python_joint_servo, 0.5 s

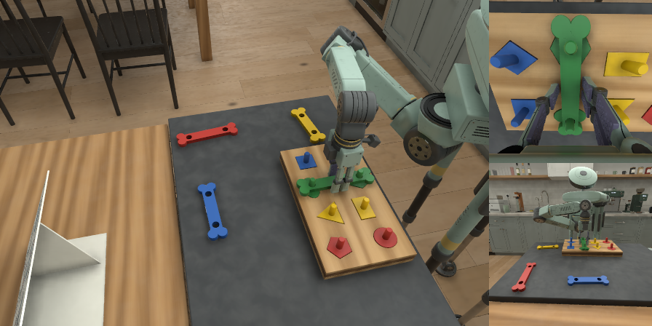R joints 43 106 -58 136 -56 99 -105, 462 140 58, 0 -1 -100, -42 91 0, 40. Torso joints 455. Base. Camera 555 789 822, 15 -64 -75, -98 -22 -1
arm.servo_j([0.749, 1.847, -1.020, 2.373, -0.977, 1.731, -1.826])
arm.gripper.move(0.040)
torso.move(0.455)
base.move(0.000, 0.000, 0.000)

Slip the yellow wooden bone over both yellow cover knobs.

arm.servo_j([0.772, 1.878, -0.975, 2.336, -0.929, 1.753, -1.778])
